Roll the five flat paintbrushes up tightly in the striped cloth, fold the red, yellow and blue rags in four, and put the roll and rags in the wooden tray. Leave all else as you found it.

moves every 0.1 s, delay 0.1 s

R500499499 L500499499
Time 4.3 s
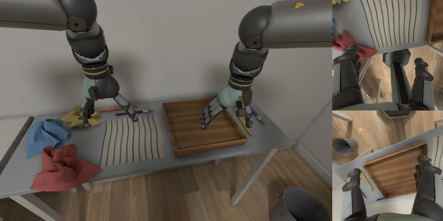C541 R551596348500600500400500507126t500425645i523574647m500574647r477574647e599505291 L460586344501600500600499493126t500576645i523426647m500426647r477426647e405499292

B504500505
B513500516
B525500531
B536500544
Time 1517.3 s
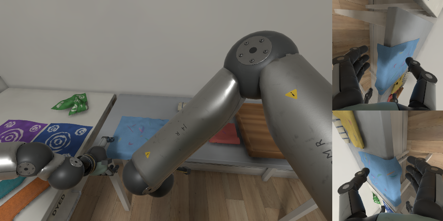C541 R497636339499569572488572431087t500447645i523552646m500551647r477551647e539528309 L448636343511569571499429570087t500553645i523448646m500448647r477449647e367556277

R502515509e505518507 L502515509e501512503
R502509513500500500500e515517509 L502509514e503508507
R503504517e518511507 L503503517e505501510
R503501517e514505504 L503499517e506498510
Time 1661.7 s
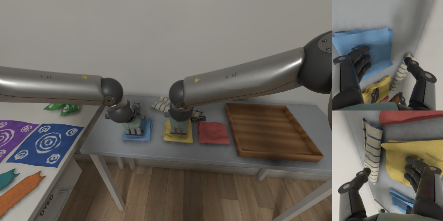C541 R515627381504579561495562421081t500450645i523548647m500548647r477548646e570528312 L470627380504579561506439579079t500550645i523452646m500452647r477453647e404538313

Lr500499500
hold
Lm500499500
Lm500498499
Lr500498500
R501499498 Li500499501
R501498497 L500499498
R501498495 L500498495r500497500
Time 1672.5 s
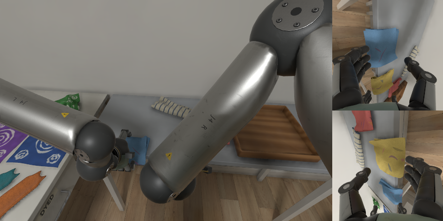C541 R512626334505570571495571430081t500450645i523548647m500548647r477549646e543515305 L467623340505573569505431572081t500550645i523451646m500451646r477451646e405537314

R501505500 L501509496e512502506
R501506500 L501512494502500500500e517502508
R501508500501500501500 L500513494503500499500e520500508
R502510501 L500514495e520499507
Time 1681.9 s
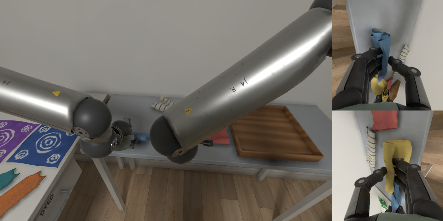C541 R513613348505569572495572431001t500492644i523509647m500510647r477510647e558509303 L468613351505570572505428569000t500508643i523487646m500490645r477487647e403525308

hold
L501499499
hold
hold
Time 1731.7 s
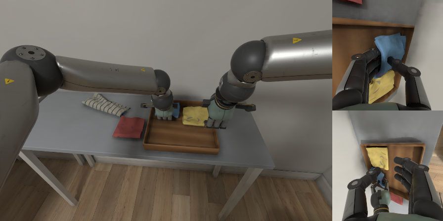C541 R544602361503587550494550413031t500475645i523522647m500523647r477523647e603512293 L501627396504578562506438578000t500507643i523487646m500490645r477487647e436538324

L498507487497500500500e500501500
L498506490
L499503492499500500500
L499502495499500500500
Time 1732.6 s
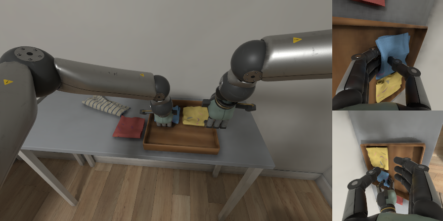C541 R544601361503587550494550413031t500475645i523522647m500523647r477523647e603512293 L501631390504581559505441580000t500507643i523487646m500490645r477487647e435539324

L500497501t500522502i500491500m500485501r500491500
L500497502t500513501i500492500m500490501r500492500
L500497502t500505500m500496500
L500497502
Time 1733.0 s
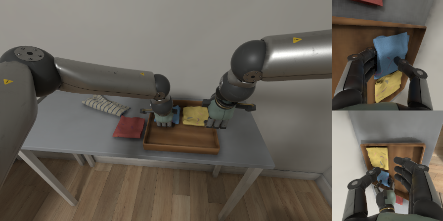C541 R544601361503587550494550413031t500475645i523522647m500523647r477523647e603512293 L501630391504581559505441580030t500525645i523480646m500477647r477480647e436539324

L500497501t500499500
L500497501t500499500
L499497501
hold
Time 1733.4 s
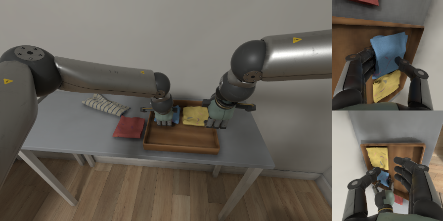C541 R544601361503587550494550413031t500475645i523522647m500523647r477523647e603512293 L501629392504581559505441581031t500526645i523477646m500477646r477477647e436538324

L500498500
hold
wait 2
L499499497
L499499493
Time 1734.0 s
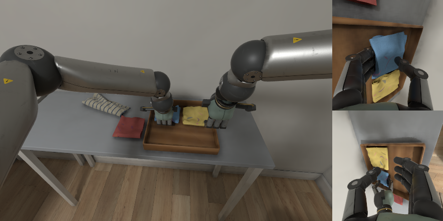C541 R544601361503587550494550413031t500475645i523522647m500523647r477523647e603512293 L501629393504581559505441581030t500525645i523477646m500477646r477477647e436538323

L498499488
L498498483
L498494480
L498490479
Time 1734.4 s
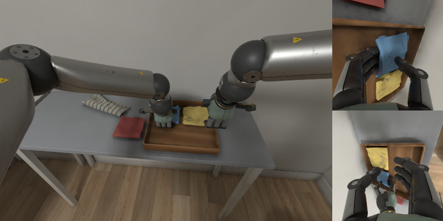C541 R544601361503587550494550413031t500475645i523522647m500523647r477523647e603512293 L501628388505581559505441580030t500525645i523477646m500477646r477477647e434538323

L498484483
L497480489
L494478493
L491478495e493485495
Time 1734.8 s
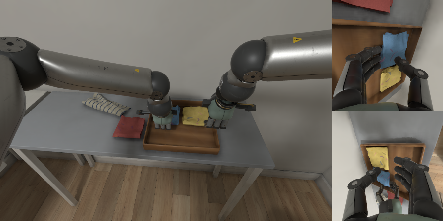C541 R544601361503587550494550413031t500475645i523522647m500523647r477523647e603512293 L500622382505580559505441580030t500525645i523477646m500477646r477477647e431533322

L489477498
L489479498
L489481498
L491483498
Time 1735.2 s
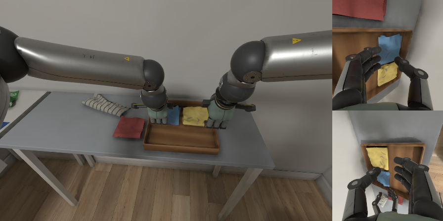C541 R544602361503587550494550413031t500475645i523522647m500523647r477523647e603512293 L496613381505581559505441580030t500525645i523477646m500477646r477477647e427528319

L494488499
L496492499
L498496499
hold
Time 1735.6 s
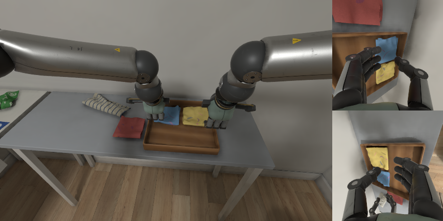C541 R544602361503587550494550413031t500475645i523522647m500523647r477523647e604512293 L493608380505581559506441580030t500525645i523477646m500477646r477477647e423525317

hold
L497499499t500504500i500496500m500496500r500496500
L493499500t500507500i500492500m500493500r500492500
L486500501t500510500i500489500m500490500r500490500
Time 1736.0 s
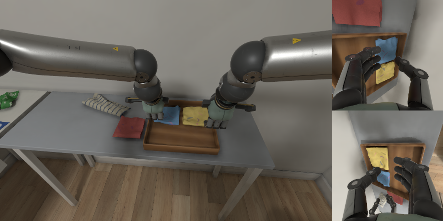C541 R544602361503587550494550413031t500475645i523522647m500523647r477523647e603512293 L492608380505581559506441580034t500527645i523475646m500475646r477475647e423525317

L479500502t500511500i500489500m500489500r500489500
L474500503501500500500t500512500i500489500m500488500r500488500
L471499504t500513500i500488500m500488500r500488500
L471500504501499500500t500513500i500488500m500488500r500488500
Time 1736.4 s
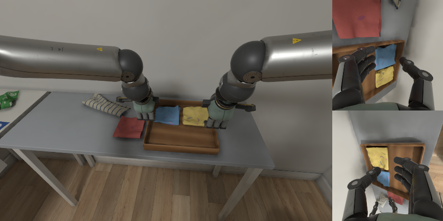C541 R544602361503587550494550413031t500475645i523522647m500523647r477523647e604512293 L482608382504580560506440580059t500539645i523462646m500462647r477462647e415526315

L470500504e478502490
L471500504501500500500
L471500504
L472505503
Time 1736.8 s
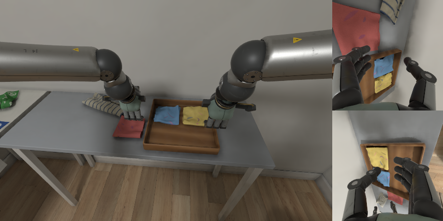C541 R544601361503587550494550413031t500475645i523522647m500523647r477523647e604512293 L470608384504579561505439579078t500549645i523453646m500453647r477453647e405527310

L475510503501500500500
L483514502
L490517500
L494515499
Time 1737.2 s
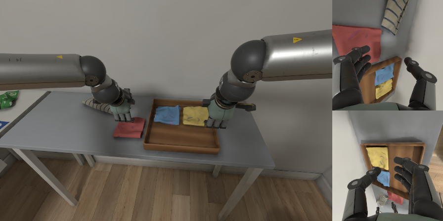C541 R544601361503587550494550413031t500475645i523522647m500523647r477523647e604512293 L460613385504579561505438579079t500549645i523452646m500452647r477452647e397531307

L498508499
L500503499
hold
L500499499
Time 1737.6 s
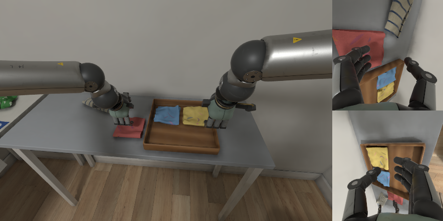C541 R544601361503587550494550413031t500475645i523522647m500523647r477523647e604512293 L459617385504579561505438579079t500549645i523452646m500452647r477452647e395534307

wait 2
L501501499
L502504499
L503508499
L503511499
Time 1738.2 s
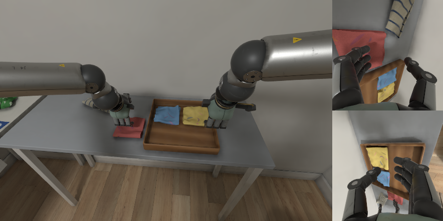C541 R544601361503587550494550413031t500475645i523522647m500523647r477523647e604512293 L459618385504579561505439579079t500549645i523452646m500452647r477452647e396534307

L503513499e505505505
L503513499e505505505
L502510499e504504504
L501506499
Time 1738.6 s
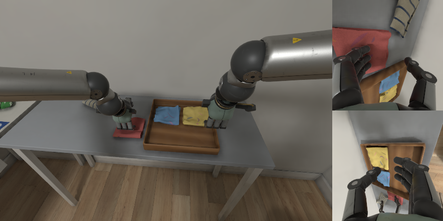C541 R544602361503587550494550413031t500475645i523522647m500523647r477523647e604512293 L461625385504579561505439579079t500549645i523452646m500452647r477452647e397537309

hold
hold
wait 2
L500500498
L500501498
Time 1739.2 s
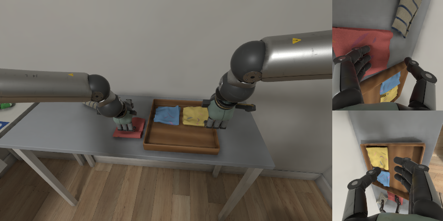C541 R544602361503587550494550413031t500475645i523522647m500523647r477523647e604512293 L461626385504579561505438579079t500549645i523452646m500452647r477452647e398537309

L500502498
L500502499
L500501499500501500500
hold
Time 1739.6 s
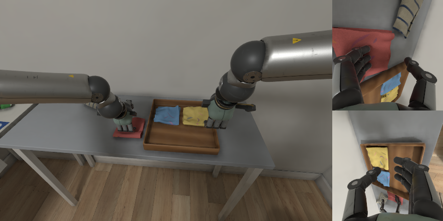C541 R544602361503587550494550413031t500475645i523522647m500523647r477523647e604512293 L461627385504579561505438579079t500549645i523452646m500452647r477453647e397538309

hold
L500500498
L500501496
L500501494500499500500m500499500r500498500
L499501491i500499500
